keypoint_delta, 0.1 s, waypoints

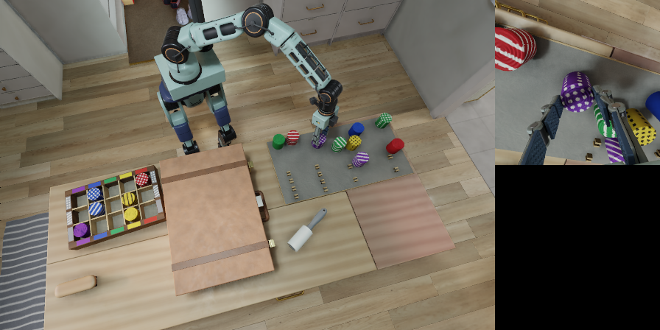R 327 1038 558, 12 99 -12, 69 0 72, 54. Base. Camera 1116, -1 93 37, 100 1 0

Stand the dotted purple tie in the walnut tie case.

R499483500505500504499500496 B500499500
